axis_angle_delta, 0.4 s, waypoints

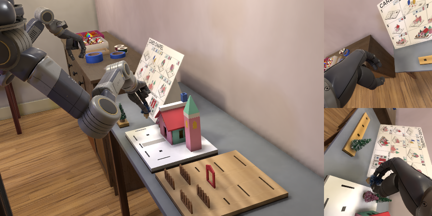R 505 43 78, 43 -10 -90, 25 97 1, 21, tips 15 27 124, 24 64 126, 6 63 125, -10 41 61, -21 40 55. L 333 471 223, 0 1 -100, -91 -42 0, 28, tips 15 -25 124, 24 -68 125, 6 -68 125, -10 -40 66, -21 -39 59. Base. Camera 136 -1258 635, 30 87 -39, 93 -36 -9

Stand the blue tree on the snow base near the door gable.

right position: -2.3 -7.8 -0.6; rotation: -0.01 0.06 -1.00 11.7; gripper: 0.6; thumb: 0.1 0.4 -0.1; index: 0.0 -0.2 -0.1; middle: 0.0 -0.2 -0.1; ring: 0.0 0.0 0.0; little: 0.1 0.0 0.1
left position: 0.0 0.0 0.0; gripper: 2.8; thumb: 0.0 -0.1 0.0; index: 0.0 0.1 0.0; middle: 0.0 0.1 0.0; ring: 0.0 0.0 0.0; little: 0.0 0.0 0.0
base: 0.0 0.0 0.0
